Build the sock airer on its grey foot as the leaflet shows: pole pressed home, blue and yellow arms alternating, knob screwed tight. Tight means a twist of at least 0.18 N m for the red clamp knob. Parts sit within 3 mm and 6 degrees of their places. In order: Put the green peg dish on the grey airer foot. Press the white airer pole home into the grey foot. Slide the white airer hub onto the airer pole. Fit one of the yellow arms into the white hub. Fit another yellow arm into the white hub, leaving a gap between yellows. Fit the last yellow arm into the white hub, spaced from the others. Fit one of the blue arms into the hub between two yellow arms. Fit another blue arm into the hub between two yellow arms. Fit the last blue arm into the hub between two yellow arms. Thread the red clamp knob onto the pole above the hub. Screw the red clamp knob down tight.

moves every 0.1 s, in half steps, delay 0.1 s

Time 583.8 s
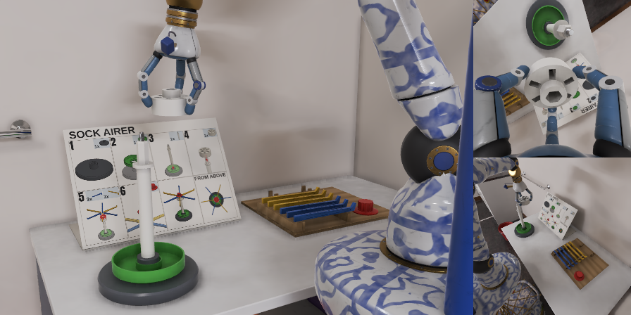C513 R463529486483598504419483556076t500452646i539522646m461523646e546467446

R485512482496498499500
R494510492
R499504497499500502500
hold
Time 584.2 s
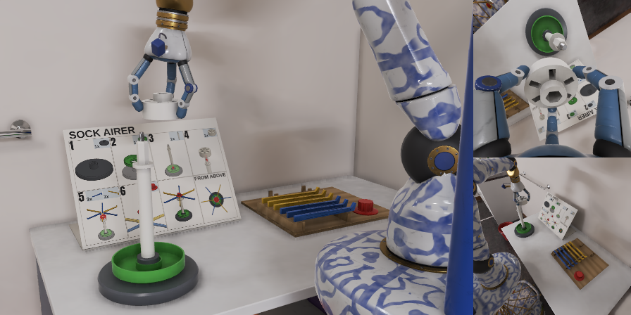C513 R460531482484599502418485555076t500452646i539522646m461523646e543468446

R500500500
hold
R500500500
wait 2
R487504481499498497500i479487494m520487495
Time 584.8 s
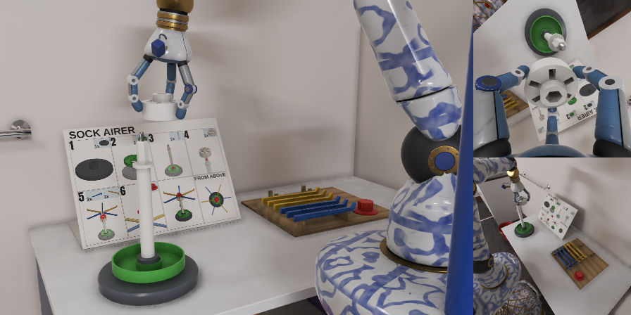C513 R460531482483599502418485555076t500452646i539522646m461523646e544468446

R472506463499494497500
R465508454501494498500
R468510456500494500500
R475514466498494499500
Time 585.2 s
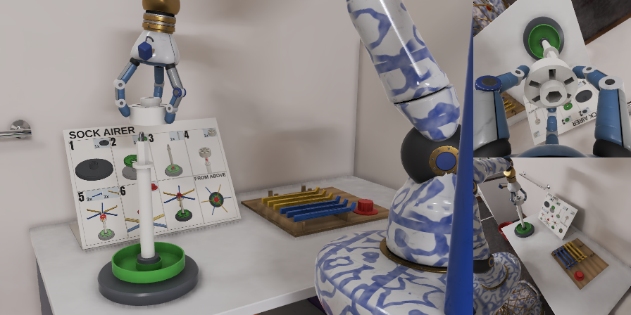C513 R454532475485599501416486553076t500452646i539522646m460523646e540469445

R482516477
R491518489
R499520496
R502520501
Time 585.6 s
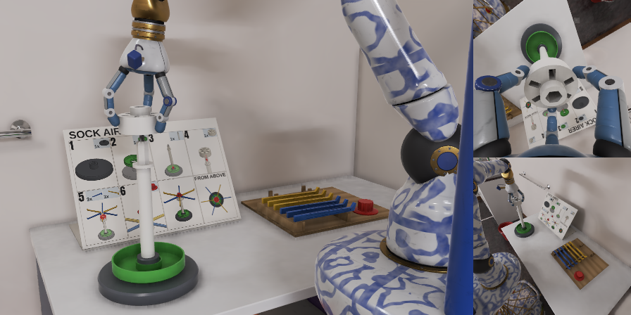C513 R451536470485599500415487551076t500452646i539522646m460523646e537471444

R500518500
R500516500
R500514500
R502514501
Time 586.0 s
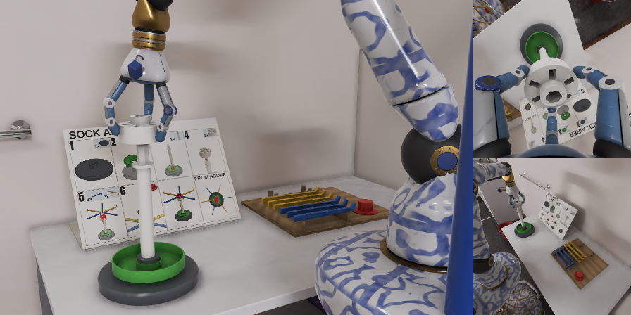C513 R451540470485599500415487551076t500452646i539522646m460523646e537471444

R502514501
R500508500
R500502500
hold
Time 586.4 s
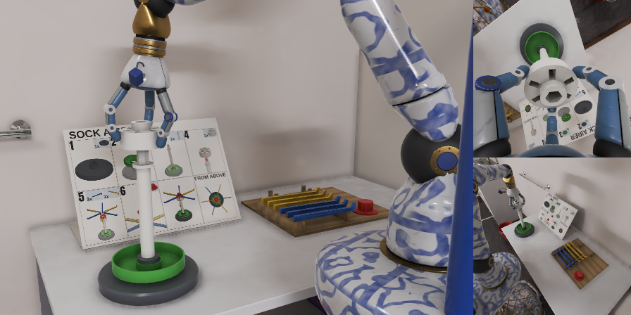C513 R451543470485599500415487551076t500452646i539522646m460523646e537471444

hold
R500510500
R500522500
R500528500
R502526501
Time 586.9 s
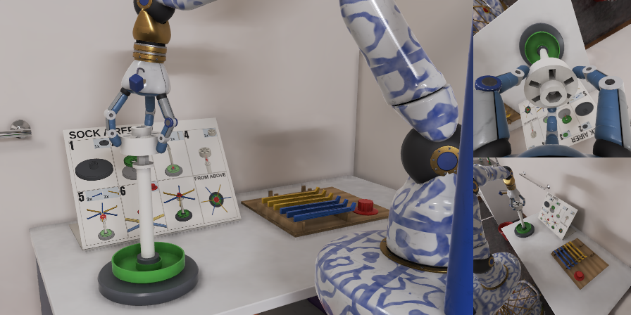C513 R451546470485599500415487551076t500452646i539522646m460523646e537471444

R502522501
R500516500
R500512500
R500508500
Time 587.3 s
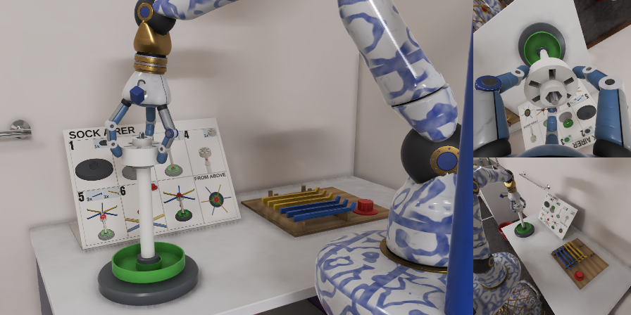C513 R451551470485599500415487551076t500452646i539522646m460523646e536472444

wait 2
Rt500513498i484490496m515490497
Rt500505499i495497499m505497499
Rt500499500i501500500m499500500
Rt500499500i501501500m499501500
Rt500498500i501501500m499501500
Rt500498500i502501500m498501500
Rt500495500i506503500m495503500
Rt500492500i510506500m491505500
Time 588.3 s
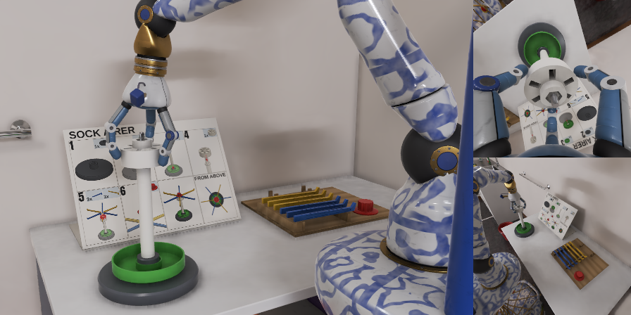C513 R451551470485599500415487551083t500449646i541524646m458524646e536472444

R500500500t500494500i508505500m493504500
hold
hold
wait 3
R500466500t500508500i494497500m505497500
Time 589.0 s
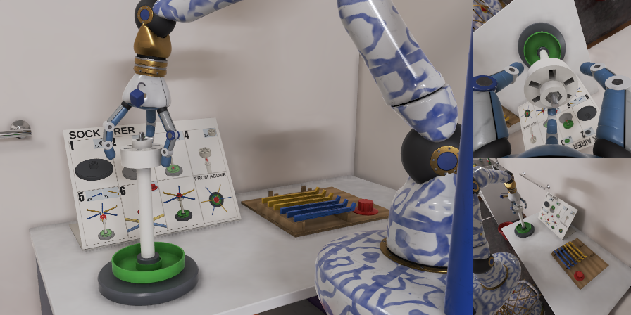C513 R451551470485599500415487551099t500442646i550529646m450528646e536472444

R503430503502502501500t500513500i489494500m510494500
R516406516505510504500t500513500i489494500m511494500
R530408531508516507500t500509500i489494500m511494500
R550452559509518509500t500510500i490494500m511494500
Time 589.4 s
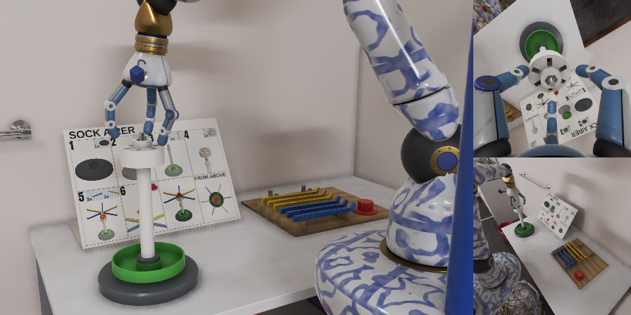C513 R452539472484599502417485553080t500453647i542524646m458524647e539470444

R566506581508518507500t500511500i490494500m510494500
R571542589506518506500t500512500i490494500m510494500
R569558584507518504500t500512500i490494500m510494500
R567566584505518504500t500512500i490494500m510494500
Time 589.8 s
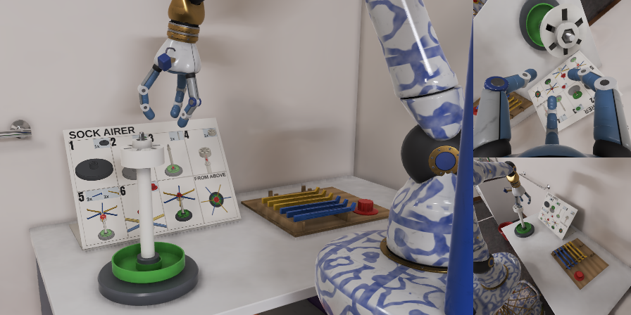C513 R465537488478597511426477563054t500466647i530518646m469517647e550465444

R565570583504516501500t500511500i490494500m510494500
R564570585503516499500t500503499i496498499m504498499
R563568582501514496500t500508497i490494496m511494496
R562568584499514496500t500502500i497499500m503499500
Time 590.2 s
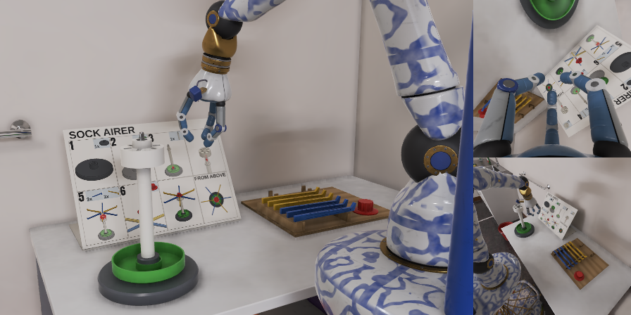C513 R478552506479596516435474571029t500478646i520511646m480511647e552465448

R564566587499514496500t500505499i495497498m506497498
R563564589499514496500t500498502i503502502m498501502e470522540
R562560591500514494500t500502499i498498499m503498499
R562556592501512492500t500506497i492495496m508495496
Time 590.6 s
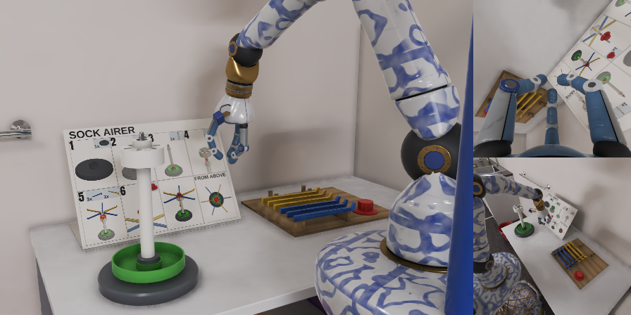C513 R492566525483597517442477578019t500482645i515509645m485509645e546469457

R565554596499512489500t500499500i501500501m498501501
R562550597497512489500t500497502
R562544599496512486500
R561538601495510484500
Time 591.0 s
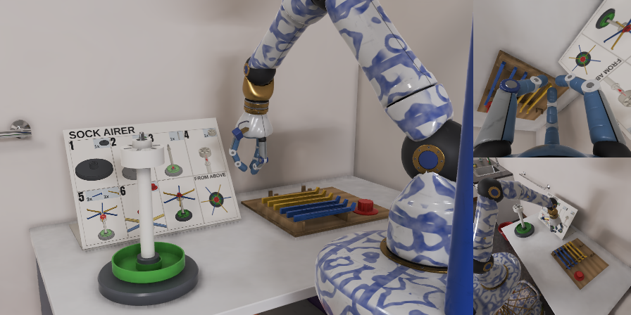C513 R506578546492598516447482583018t500482645i515508645m486508645e540478471

R561536603496510482500i501501501
R557536599494510481500
R548536590494510481500
R532544563497508484500
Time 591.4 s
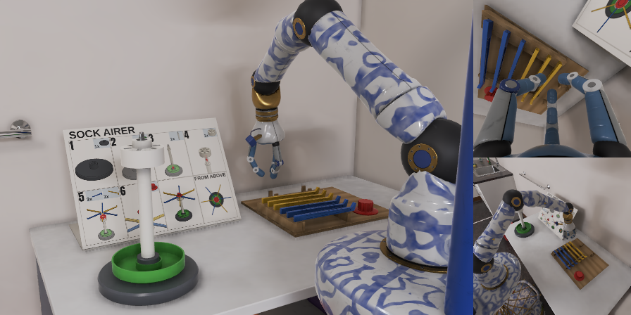C513 R519587568507599511452494588024t500480647i517510647m483510646e536494489

R516548533497504489500
R506540513
R501526504
R498514499
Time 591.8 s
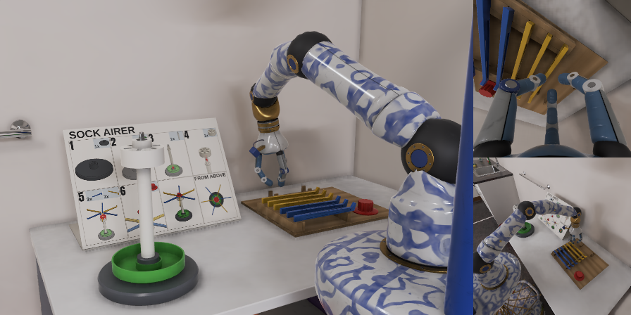C513 R524596577516599507455501590024t500480647i517510647m483510646e535507499

hold
R498502499
R500500500
hold
R500500500
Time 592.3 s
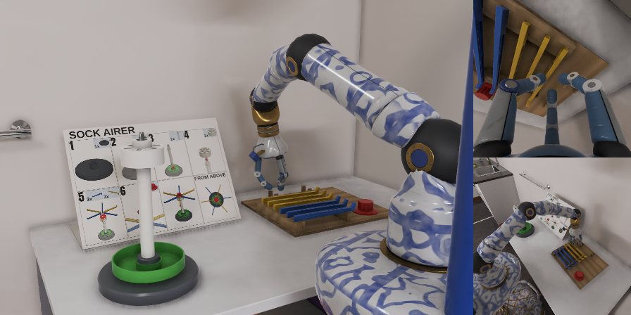C513 R523598577515599508455500589024t500480647i517510647m483510646e534508499

hold
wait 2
R501516498
R501532498
R503532499
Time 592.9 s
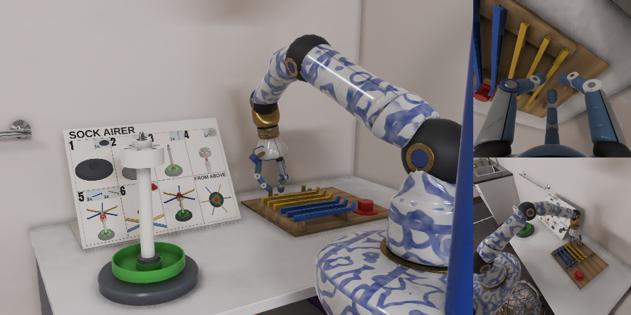C513 R523602577515599507455500589024t500480647i517510647m483510646e534510499

R502526501
R500522500
R500520500
R500510500
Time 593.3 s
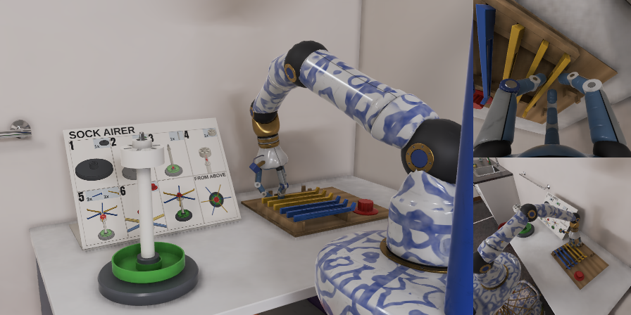C513 R524606577515599507455500590024t500480647i517510647m483510646e534512500

hold
hold
Rt500505500i495497500m504498500
R501500498
Rt500506500i495497500m504498500
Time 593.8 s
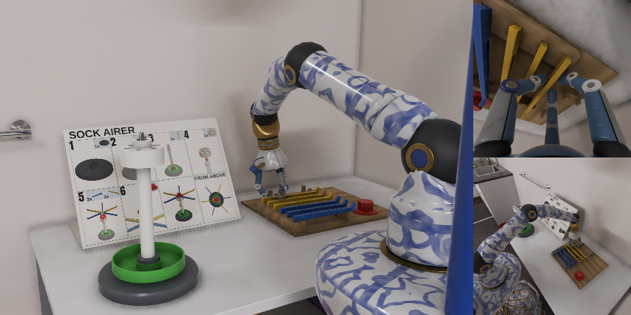C513 R524607577515599508455500590020t500482647i516509647m484509647e533512501

Rt500506500i495497500m504497500
Rt500506500i495497500m504497500
Rt500500499i499499500m505497500
Ri500500499m505497499
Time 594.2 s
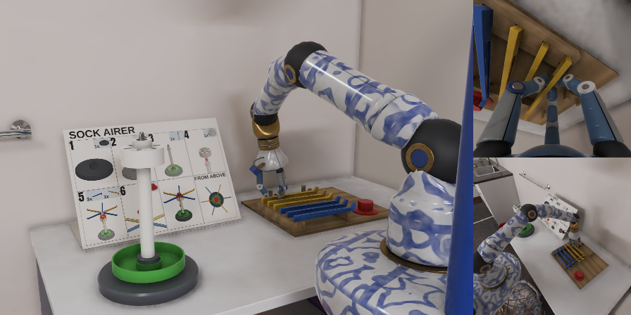C513 R524607577515599508455500590012t500487648i511507648m488508647e533512500

Rm506496499
Rm506496499
Ri499499499m501498499
Rt500511495i488492493m511493492
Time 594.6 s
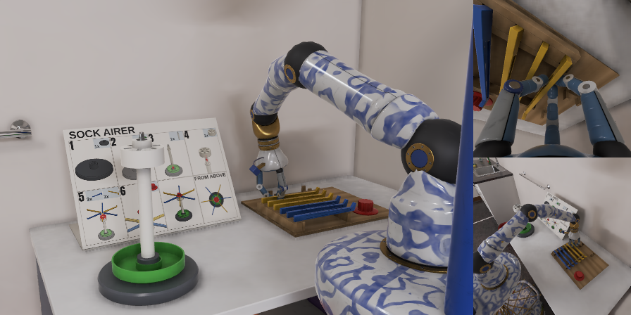C513 R524607577515599508455500589010t500484647i511507647m492506647e533512501

Rt500520489i477486484m520487483
Rt500525485i473484479m526483477
Ri477485481m524483479
Ri476485480m523483480
Rm524484478
hold
Rt500523486
hold
R500494500
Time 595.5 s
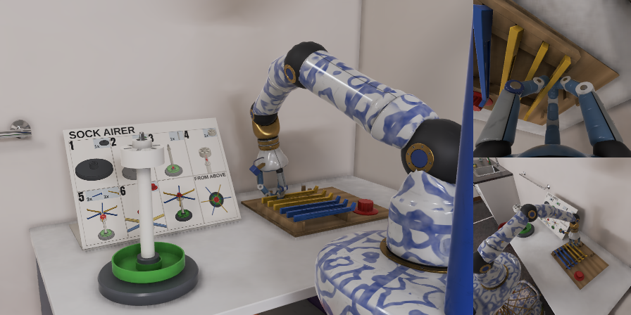C513 R524607577515599508455500589002t500487646i506504644m495505645e533512501

R500482500
R500474500
R500472500
R500470500500496500500
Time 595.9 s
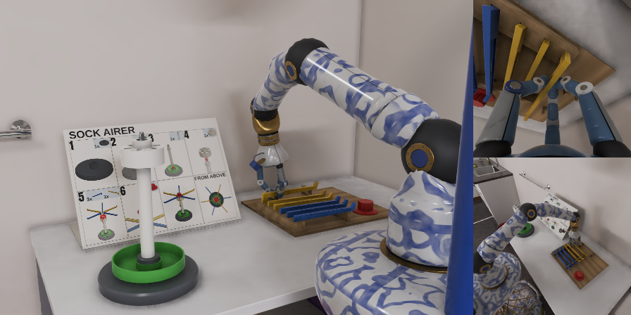C513 R524603577515599508455500589002t500487646i506504644m495505645e534510500

R498464499503490503500
R494448494506478508500
R486428485506464513500
R473412474511450516500e530412449
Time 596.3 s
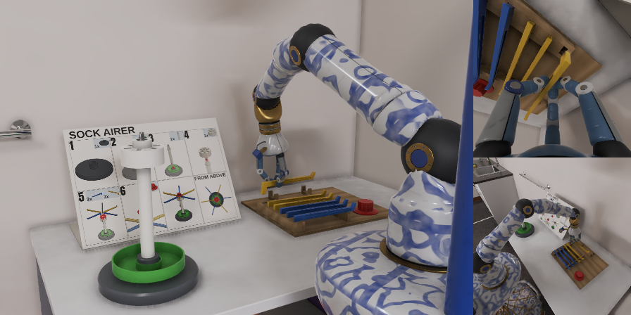C513 R522594576510599512445495583002t500487646i506504644m495505645e536503497

R455404459515440518500
R440404446518434515500
R432410439520434511500
R425420433521434507500
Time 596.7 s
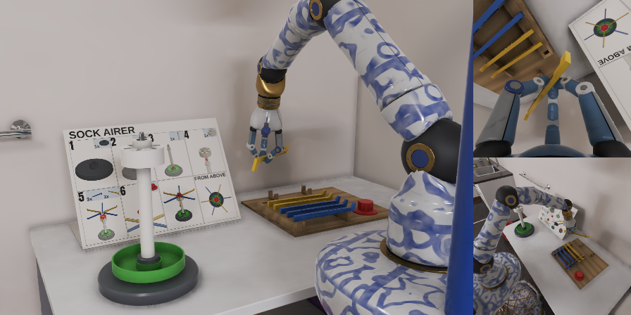C513 R511574567490596525415479549002t500487646i506504644m495505645e544484484

R423428428522434503500
R420432425522436499500
R419436422519436494500
R417442420518436491500
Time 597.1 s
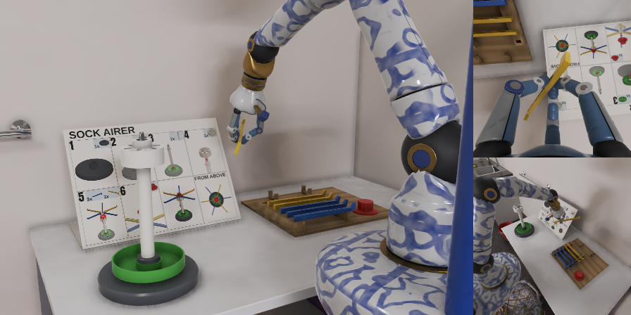C513 R494558551475591532404473499002t500487646i506504644m495505645e551472469

R419448416516438489500
R419452414517438487500
R418454411519438487500
R420456410519438487500
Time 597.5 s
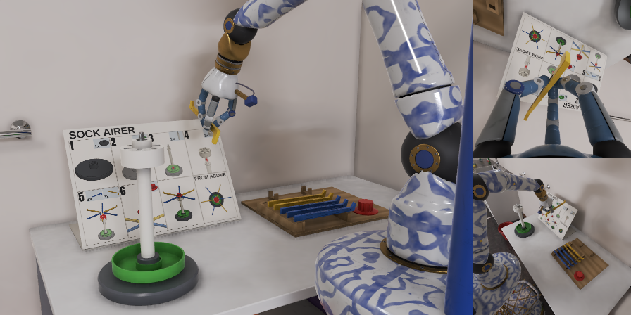C513 R474545530467589531416487447002t500487646i506504644m495505645e553467458

R422460406518438485500
R423462402516438484500
R424466401515436482500
R427470397511436480500
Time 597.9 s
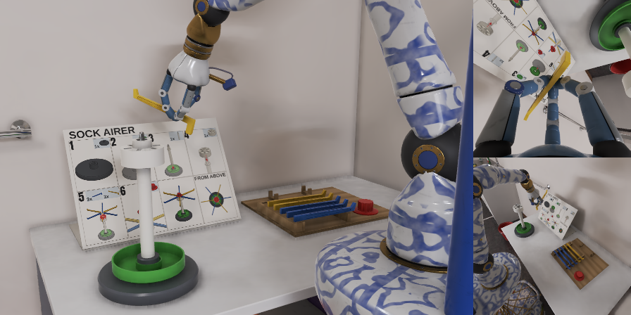C513 R460538511464589527445503417002t500487646i506504644m495505645e552466455

R429474396507436479500
R434478394503434478500
R438480391499432477500
R444488389497434478500
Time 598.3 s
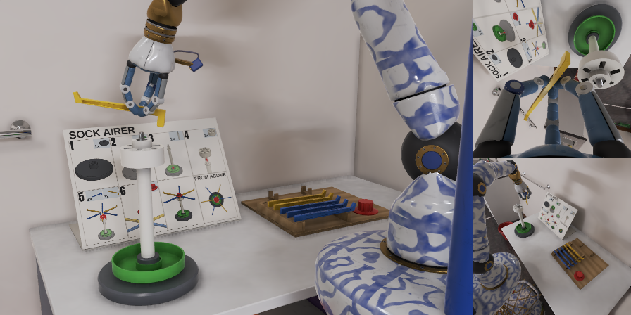C513 R446533487469594515493513401002t500487646i506504644m495505645e544469454

R452496391494436481500
R466506406492444485500
R479518430493456489500
R489524456494470494500
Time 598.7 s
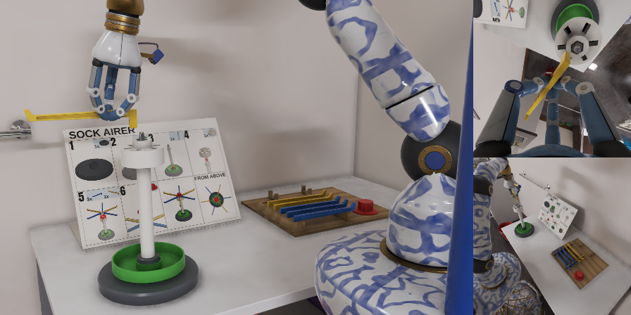C513 R437533465479598500538508408002t500487646i506504644m495505645e532476455

R497522482
R501518498
R500510500
R500504500
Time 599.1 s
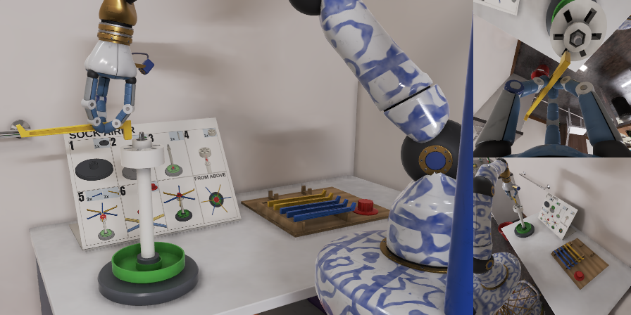C513 R436537461481598496546505411002t500487646i506504644m495505645e529478456

hold
hold
hold
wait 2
R501508498503500503500
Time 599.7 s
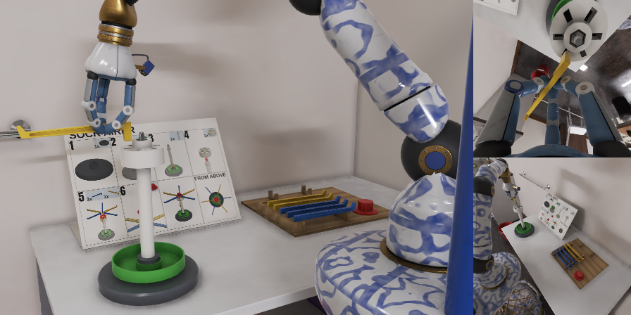C513 R436537461481598496546505411002t500487646i506504644m495505645e529478456

R501514496504500506500
R501512496505500504500
R500510500
R500510500
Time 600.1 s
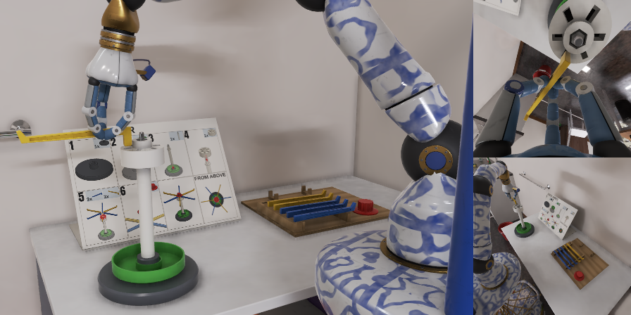C513 R436540461479598499546509411002t500487646i506504644m495505645e531477455

R500510500
R500512500
R500516500
R500518500e498500493
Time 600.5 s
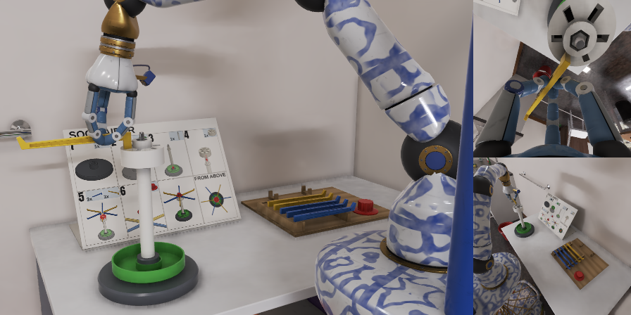C513 R436543461479598499546509411002t500487646i506504644m495505645e531477455

R500516500
R501512498
R502510501
hold
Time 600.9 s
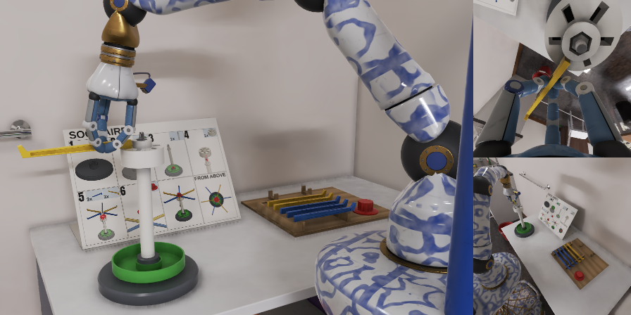C513 R436546461479598499546509411002t500487646i506504644m495505645e531477454

hold
R500500500
hold
Rt500518490i482489486m519487485
Rt500506497i493496496m507495496
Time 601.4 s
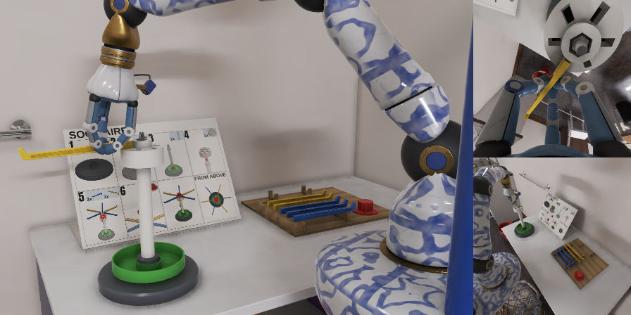C513 R436547461479598499546509411002t500487646i506504644m495505645e531477454

Rt500499500i501500500m499500500
Rt500499500i501500500m499501500
Rt500499500i501501500m499501500
Rt500499499i502501499m499501499
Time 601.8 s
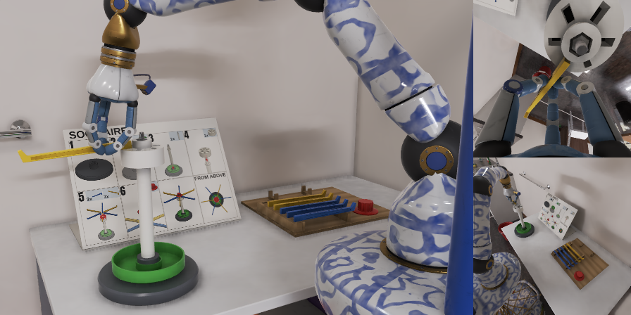C513 R436547460479598499546509411006t500484647i507505645m494506645e531477454

Rt500495499i506503500m494503500
Rt500494499i507503501m492503500
Rt500496500i507503502m492503501
Rt500500501i505502502m494502501
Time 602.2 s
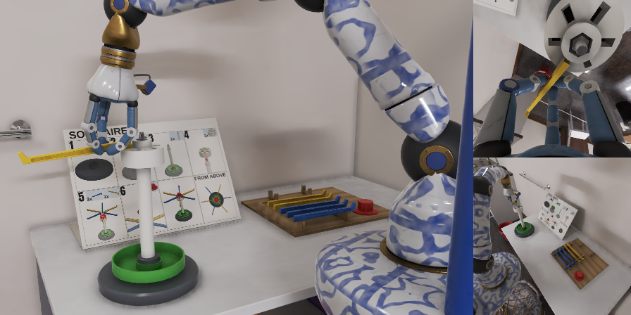C513 R436547461479598499546509411016t500480646i512508644m489508645e531477454

Rm496501501
Ri502501501
hold
hold
R499466502501508503500
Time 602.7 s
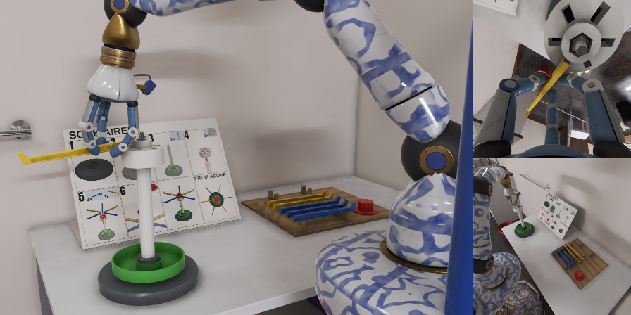C513 R436547461479598499546509411023t500480647i517510647m483510646e531477454

R499432510503520505500
R499424542505540510500
R499438580505558516500
R511468605503564522500
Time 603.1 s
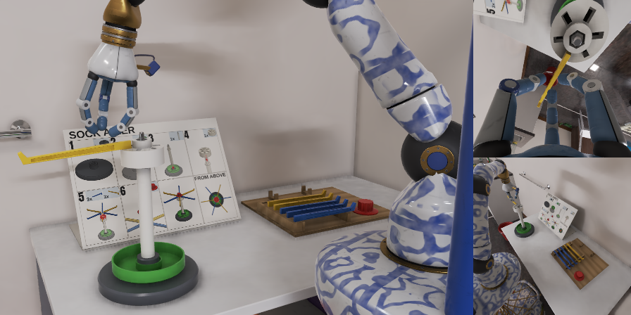C513 R436534467474596506525513404023t500480647i517510647m483510646e534474453

R529496615501566523500
R548514615498566525500
R559524608496564524500
R567530603492564525500
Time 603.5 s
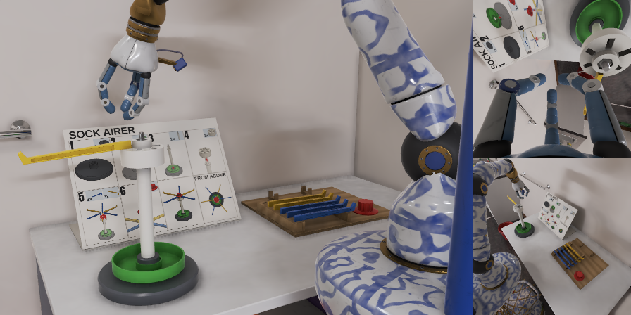C513 R442534492464591521474512404023t500480647i517510647m483510646e543470453

R572534600488562523500
R578538596484562522500
R579540592481560519500
R582542589477560518500
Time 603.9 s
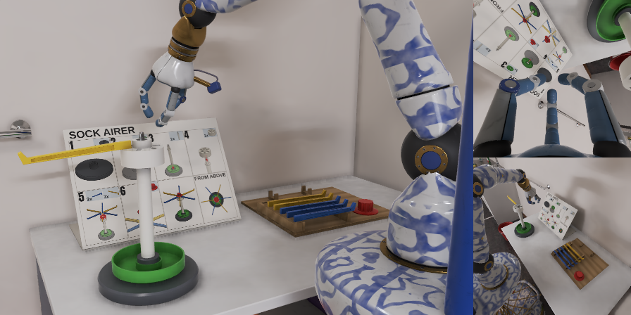C513 R455540511461587529437497423023t500480647i517510647m483510646e549467454

R585544585476560515500
R589546580476558515500
R588548578478558516500
R590550577477558513500
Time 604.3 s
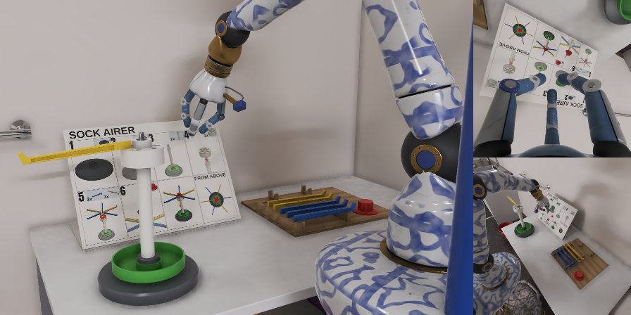C513 R476551532463588530410474465023t500480647i517510647m483510646e553468460

R592550573475560513500
R590552570474560508500
R591556568471560505500
R590558566470560501500
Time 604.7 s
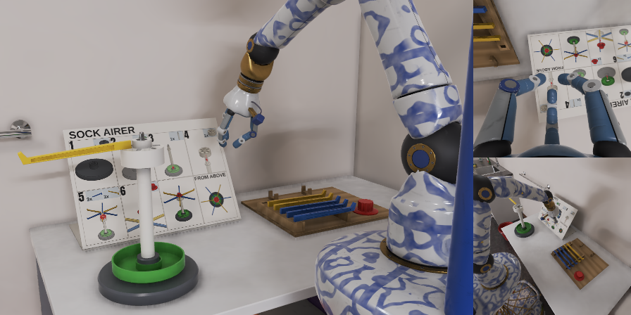C513 R493561546469591529407465508023t500480647i517510647m483510646e554470467

R590562564469560498500e476540559
R587566561468560494500
R584570558470562490500
R576576551472560484500
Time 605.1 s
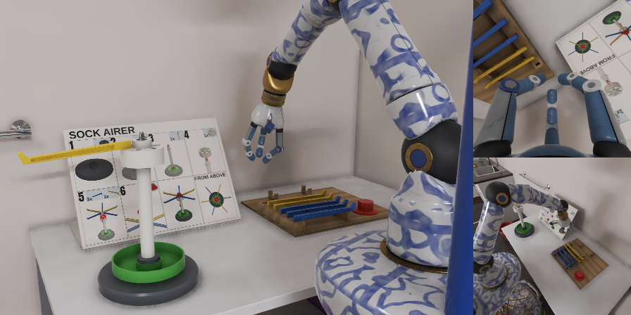C513 R512575560481597518421474555023t500480647i517510647m483510646e549479480

R563578540474554483500
R542572527480546485500
R523560514487534487500
R509542505494518492500
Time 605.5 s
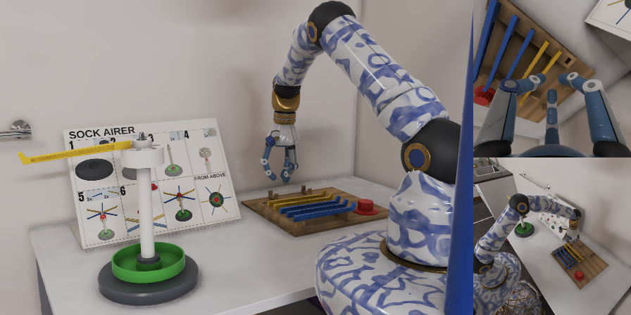C513 R526591569496600502449496586023t500480647i517510647m483510646e543495495

R503528503
R500514500
R500506500
R500502500
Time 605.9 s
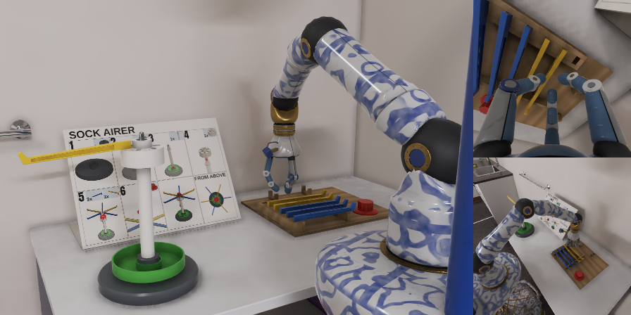C513 R528598570500600500456501590023t500480647i517510647m483510646e541500498

hold
hold
hold
hold
R498516499
